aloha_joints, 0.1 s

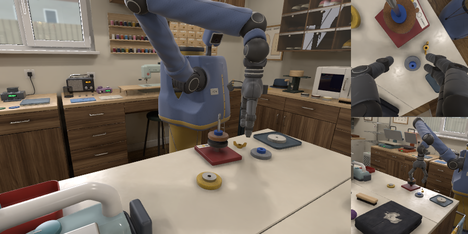R joints -16 131 20 119 -67 33 19, 603 -470 997, 1 0 -100, -49 87 0, 79, tips 0 -52 176, 15 50 178, -15 50 178. Torso joints 495. Base. Camera 920 -1145 1242, -69 67 -29, 69 72 1
[-0.278, 2.295, 0.345, 2.070, -1.176, 0.577, 0.335, 0.52, 0.000, -0.052, 0.176, 0.015, 0.050, 0.178, -0.015, 0.050, 0.178, 0.495, 0.000, 0.000, 0.000]

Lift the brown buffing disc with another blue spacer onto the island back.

[-0.165, 2.268, 0.293, 2.070, -1.266, 0.619, 0.245, 0.53, 0.000, -0.053, 0.176, 0.015, 0.050, 0.178, -0.015, 0.050, 0.178, 0.495, 0.000, 0.000, 0.000]
